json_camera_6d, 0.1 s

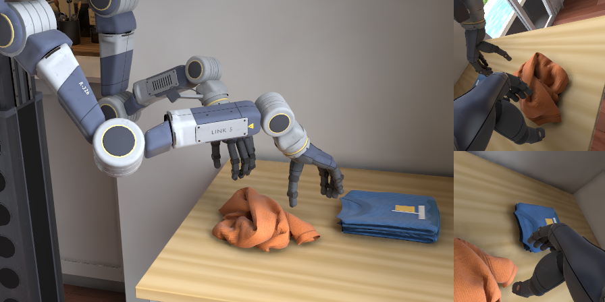R 177 94 1430, 1 93 36, 82 -21 53, 76, tips 15 1 125, 21 92 125, 4 92 125, -12 93 122, -28 94 107. L 0 40 1548, 1 93 36, -57 -29 77, 64, tips 15 -7 125, 21 -86 126, 4 -86 125, -12 -87 122, -27 -89 109. Base. Camera 707, -1 -93 -36
{"right": {"position": [0.177, 0.094, 1.430], "rotation": [-0.570, -0.285, 0.770, 0.821, -0.213, 0.529], "gripper": 0.076, "thumb": [0.015, 0.001, 0.125], "index": [0.021, 0.092, 0.125], "middle": [0.004, 0.092, 0.125], "ring": [-0.012, 0.093, 0.122], "little": [-0.028, 0.094, 0.107]}, "left": {"position": [0.000, 0.040, 1.548], "rotation": [-0.823, 0.211, -0.528, -0.569, -0.287, 0.771], "gripper": 0.064, "thumb": [0.015, -0.007, 0.125], "index": [0.021, -0.086, 0.126], "middle": [0.004, -0.086, 0.125], "ring": [-0.012, -0.087, 0.122], "little": [-0.027, -0.089, 0.109]}, "base": [0.000, 0.000, 0.000]}

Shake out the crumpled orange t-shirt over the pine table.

{"right": {"position": [0.177, 0.100, 1.431], "rotation": [-0.574, -0.285, 0.768, 0.819, -0.214, 0.532], "gripper": 0.071, "thumb": [0.015, 0.006, 0.125], "index": [0.021, 0.090, 0.125], "middle": [0.004, 0.090, 0.125], "ring": [-0.012, 0.091, 0.122], "little": [-0.028, 0.092, 0.108]}, "left": {"position": [0.000, 0.047, 1.550], "rotation": [-0.849, 0.197, -0.491, -0.529, -0.298, 0.795], "gripper": 0.060, "thumb": [0.015, -0.013, 0.125], "index": [0.021, -0.084, 0.126], "middle": [0.004, -0.084, 0.125], "ring": [-0.012, -0.084, 0.122], "little": [-0.027, -0.086, 0.109]}, "base": [0.000, 0.000, 0.000]}
